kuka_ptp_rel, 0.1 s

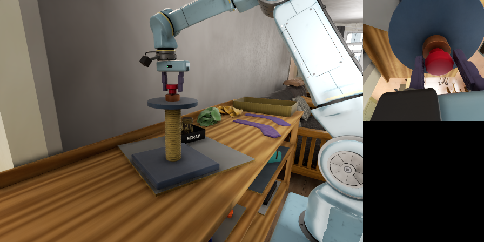R joints 23 26 30 82 -40 90 60, 581 -27 293, 0 0 -100, -98 -20 0, 46. Torso joints 433. Camera 127 489 361, 58 -77 -26, -80 -60 0

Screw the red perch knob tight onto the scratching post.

PTP_REL {A1 0.96, A2 0.07, A3 2.24, A4 0.46, A5 -1.10, A6 0.10, A7 -10.82}
